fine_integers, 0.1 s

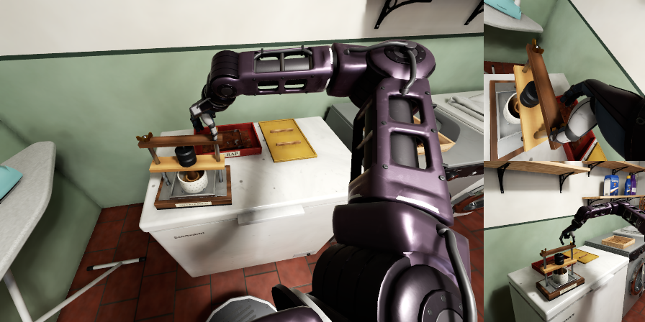R 520 -158 264, 0 0 -100, 97 24 0, 51, tips 8 4 104, 20 67 105, 5 68 105, -9 34 55, -18 34 49. Base. Head -30 46. Camera 120 -43 571, 59 -35 -73, -50 -86 0
52024,-15791,26376,19352,24729,-26,5057,843,413,10415,1951,6694,10497,549,6766,10544,-852,3369,5530,-1838,3388,4890,0,0,0,-5275,8110

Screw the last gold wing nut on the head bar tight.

51315,-16641,26263,19361,24711,-4,2387,1345,3039,10065,1901,5594,10347,499,5613,10244,-852,3369,5331,-1733,3331,4798,-4,2,2,-5267,8113
